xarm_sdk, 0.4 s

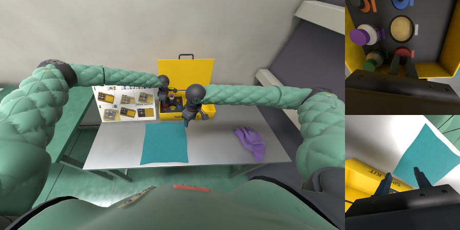R 506 -142 202, 0 0 -100, -68 73 0, 60. L 785 -3 72, 0 0 -100, -95 31 0, 17. Base. Head -5 52. Camera 140 -9 750, 61 -5 -79, -9 -100 0
right.set_servo_cartesian([505.6, -141.8, 202.0, -180.0, -0.1, -137.1])
right.set_gripper_position(460)
left.set_servo_cartesian([784.6, -2.9, 71.7, 179.8, -0.1, -108.4])
left.set_gripper_position(130)
base.move(0.0, 0.0, 0.0)
head.move(-5.2, 51.8)

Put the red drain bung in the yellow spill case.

right.set_servo_cartesian([505.7, -141.8, 202.0, -180.0, 0.0, -137.1])
left.set_servo_cartesian([784.9, -2.7, 57.1, 179.9, -0.1, -108.4])
left.set_gripper_position(78)
